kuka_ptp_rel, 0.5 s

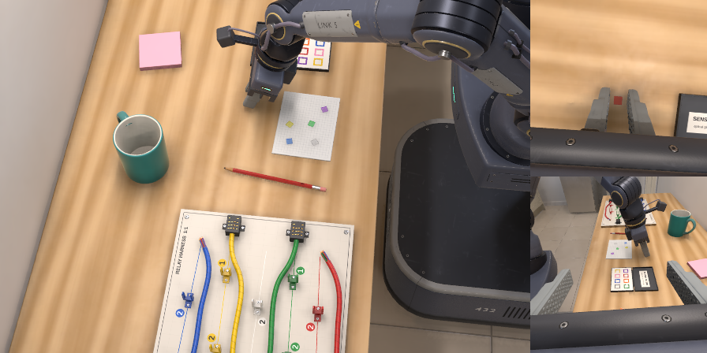R joints 25 20 10 92 46 88 61, 445 -173 229, -1 95 -30, 100 3 4, 110. L joints -4 35 9 101 -49 38 45, 539 149 17, 33 0 -94, 1 -100 0, 20. Torso joints 418. Camera 382 950 1165, 9 -49 -87, -99 -12 -3

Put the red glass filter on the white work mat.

L: PTP_REL {A1 -0.11, A2 0.21, A3 -0.22, A4 0.07, A5 -0.16, A6 -0.29, A7 0.21}
